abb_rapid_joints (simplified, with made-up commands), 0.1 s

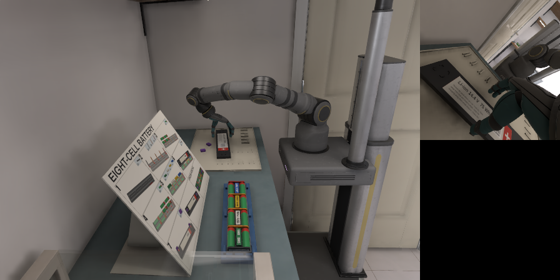R joints -32 61 -66 77 32 105 141, 438 -74 905, 0 0 -100, -100 -8 0, 68, tips 13 -1 105, 18 80 106, 3 79 105. Torso joints 512. Base. Camera 373 1068 1389, 10 -91 -41, -100 -8 -6
MoveAbsJ [-32.0,60.9,-66.1,77.4,32.1,105.2,140.6], v10, fine, tool0;
g_MoveTo 68.2;
Set_thumb [12.7,-1.2,104.8];
Set_index [17.9,79.9,105.8];
Set_middle [3.3,79.4,105.1];
Set_torso [511.5];
Set_base [0.0,0.0,0.0];

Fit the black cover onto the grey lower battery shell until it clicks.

MoveAbsJ [-31.7,62.1,-65.2,77.7,33.0,103.8,140.9], v60, fine, tool0;
g_MoveTo 68.1;
Set_thumb [12.7,-1.1,104.8];
Set_index [17.9,80.1,105.8];
Set_middle [3.3,80.2,105.9];
Set_base [-0.1,0.0,0.0];
